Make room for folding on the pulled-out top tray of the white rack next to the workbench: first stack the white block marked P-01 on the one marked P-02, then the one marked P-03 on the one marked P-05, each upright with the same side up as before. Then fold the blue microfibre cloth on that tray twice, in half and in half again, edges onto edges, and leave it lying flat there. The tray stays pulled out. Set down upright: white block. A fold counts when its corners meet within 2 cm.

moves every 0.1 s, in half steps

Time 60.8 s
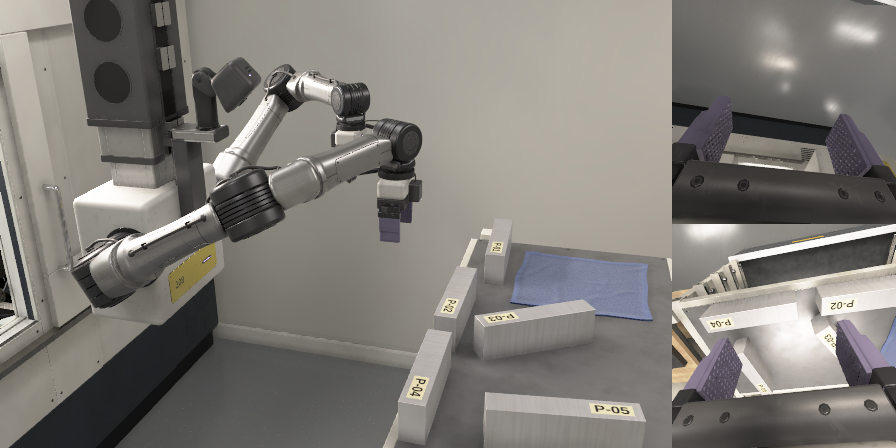C521 R524631568500600500532500595094e458599521 L505630659500600500468500405094e463589729

hold
B500500502
B500500506
B500500513
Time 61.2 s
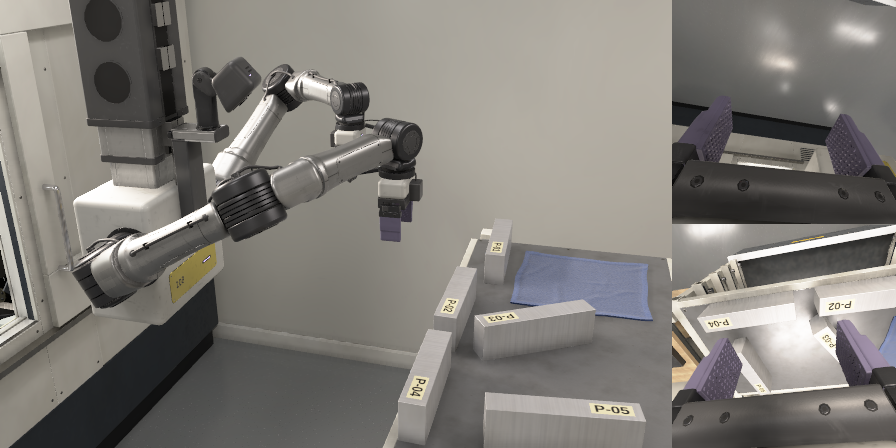C521 R524631570500600500530500595094e459599522 L504630660500600500469500405094e462589730

B500500520
B500500527
B500500532
B500500538
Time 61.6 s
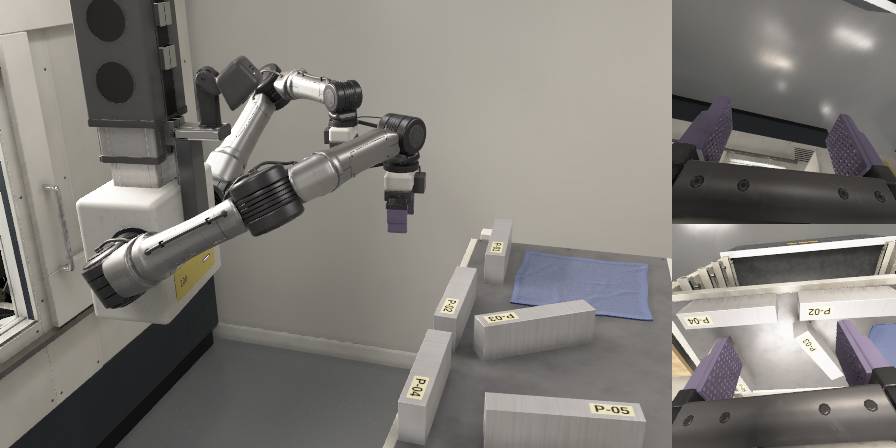C521 R528631582500600500522500598094e466599527 L500630670500600500478500402094e453589735

B500500544
B500500550
B500500555
B500500560
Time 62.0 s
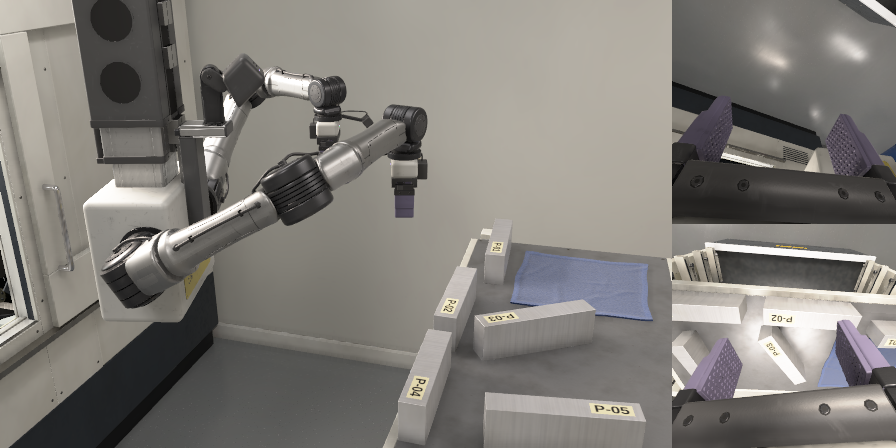C521 R531631603500600500506500600094e478599539 L490630686500600500493500400094e434589742

B500500565
B500500569
B500500572
B500500575
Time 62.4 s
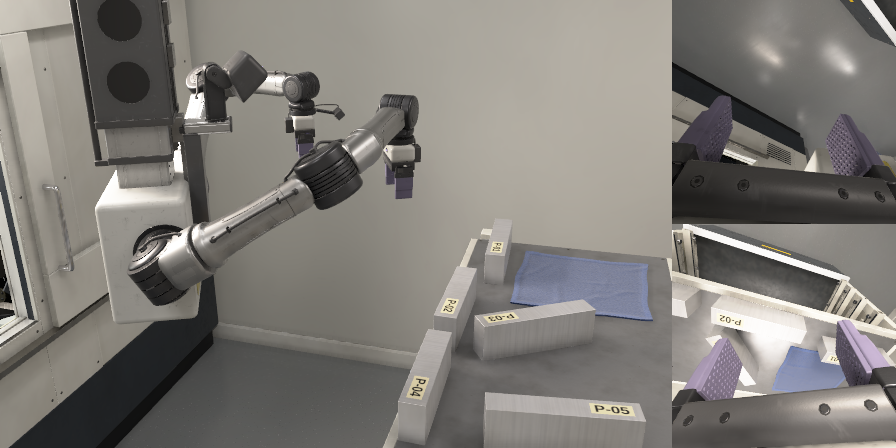C521 R530631633500600500485500599094e492599558 L472630705500600500515500401094e407589748

B500500578
B500500580
B500500581
B500500582
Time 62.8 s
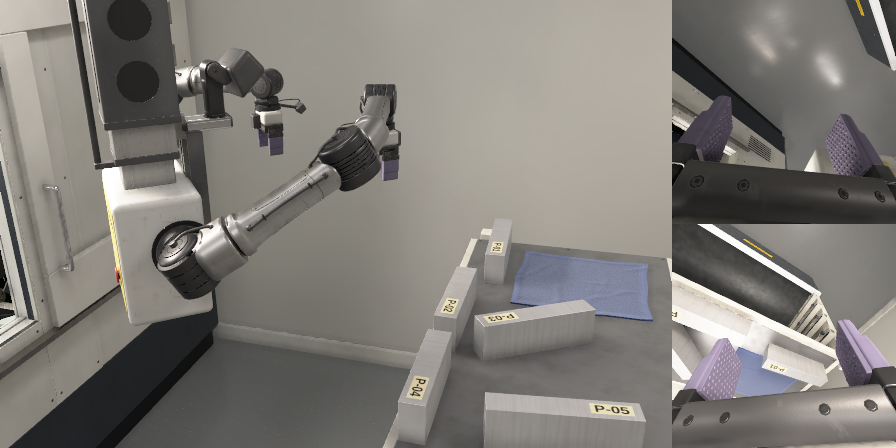C521 R521631666500600500461500592094e502599584 L447630722500600500539500408094e373589748

B500500584
B500500584
B500500583
B500500583
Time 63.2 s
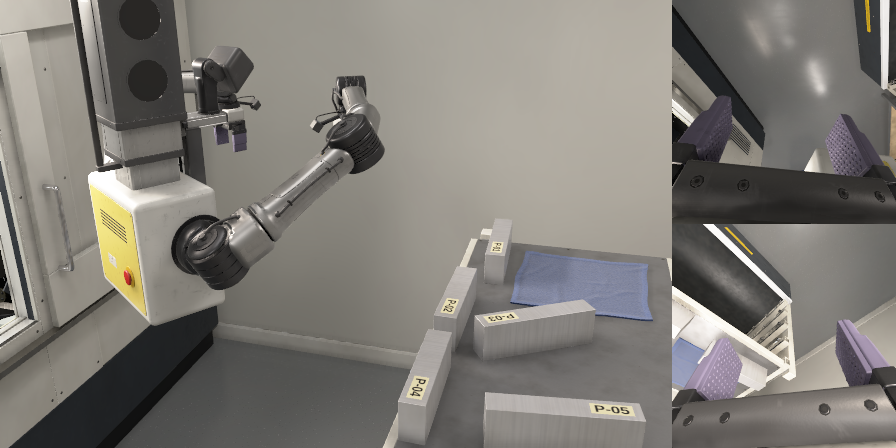C521 R503631697500600500439500579094e506599613 L417630732500600500561500421094e340589738

B500500582
B500500580
B500500577
B500500573
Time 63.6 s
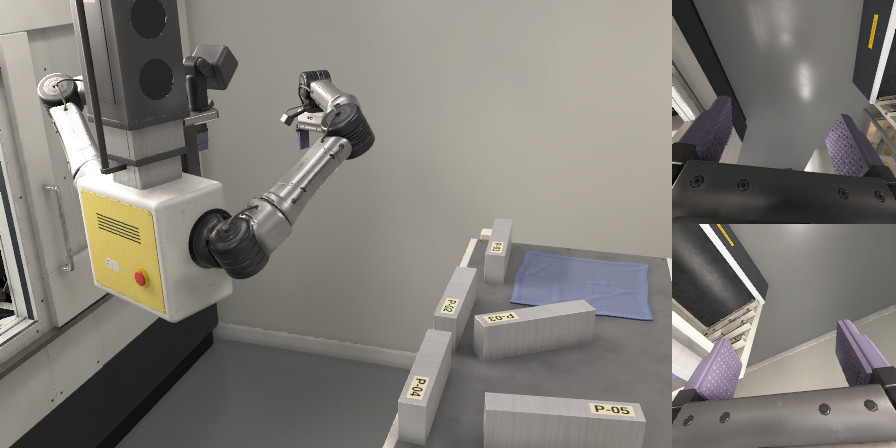C521 R480631721500600500422500562094e503599641 L388630735500600500578500438094e311589722

B500500570
B500500567
B500500563
B500500558
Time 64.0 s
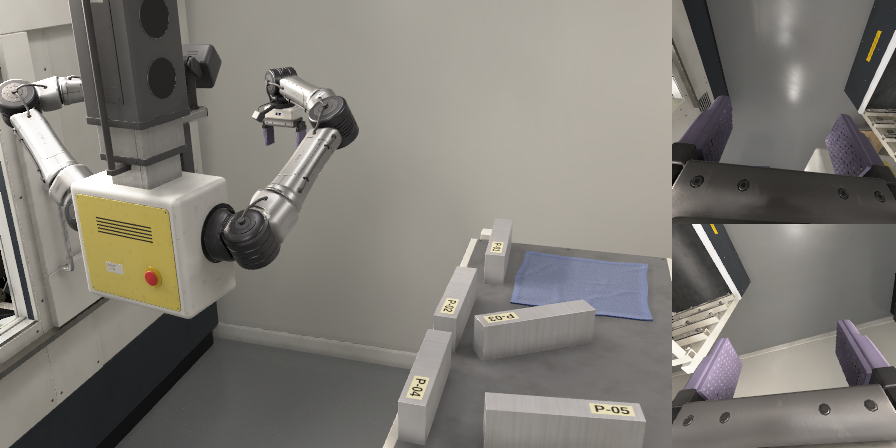C521 R456631737500600500411500545094e495599663 L364630731500600500589500455094e290589702

B500500553
B500500548
B500500543
B500500536
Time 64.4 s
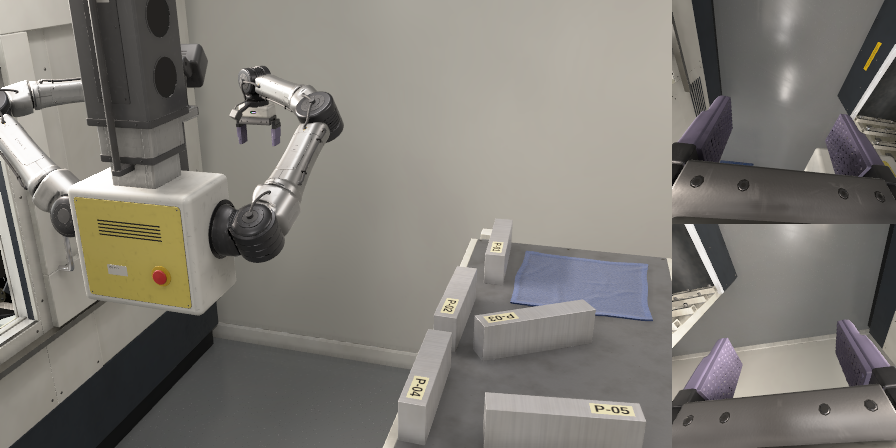C521 R438631744500600500405500532094e486599678 L348630726500600500595500468094e278589686

B500500530
B500500524
B500500518
B500500511
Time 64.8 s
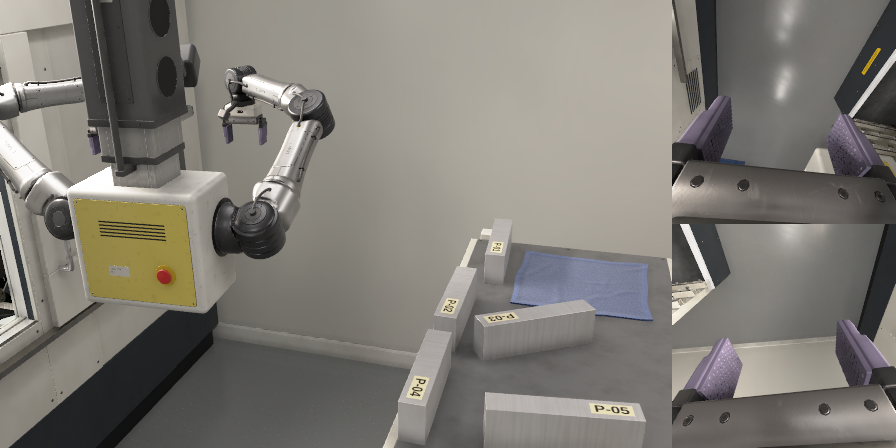C521 R429631747500600500403500526094e481599685 L340630723500600500597500474094e273589677

B500500505
hold
hold
hold
R500492500e500492500 L500492500e500492500
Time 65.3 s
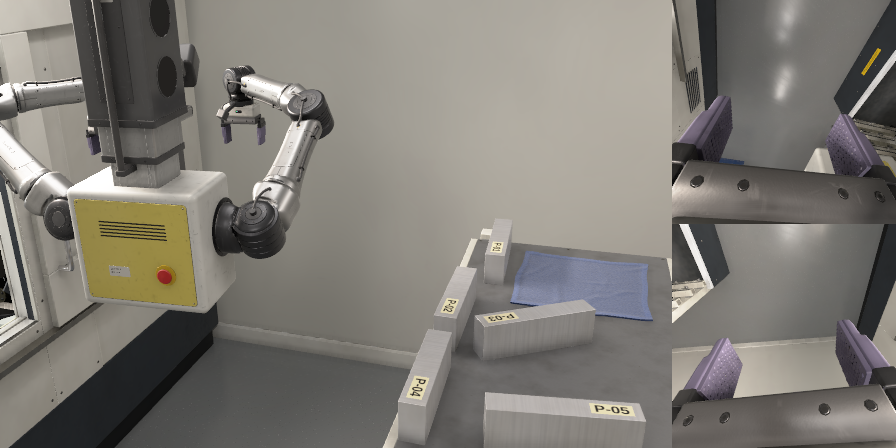C521 R429631747500600500403500525094e480599685 L340630722500600500597500475094e273589676

R500480500e500480500 L500480500e500480500
R500464500e500466500 L500466500e500466500
R500454500e498458500 L500454500e500458498
R500448500e496454499 L500446500e502454498
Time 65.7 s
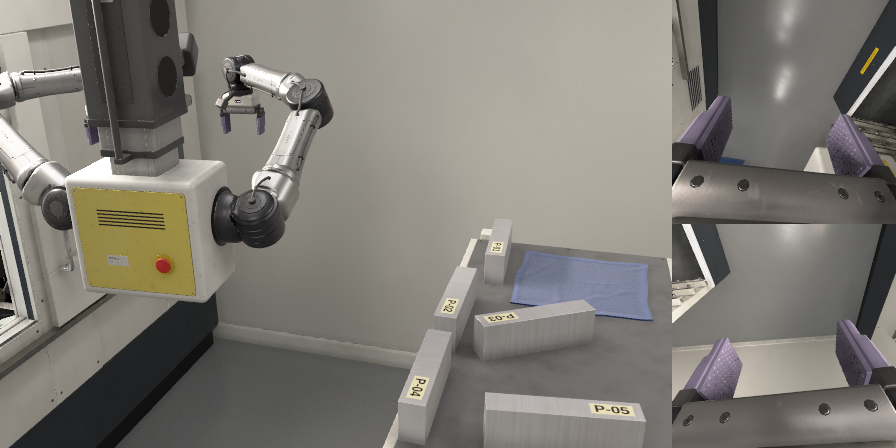C521 R429623747500600500403500525094e480592685 L340621722500600500597500475094e273582676

R500454500e498458500 L500454500e500458498
R500460500e500460500 L500462500e500460500
R500462500e500460500 L500462500e500460500
R500462500e500460500 L500462500e500460500
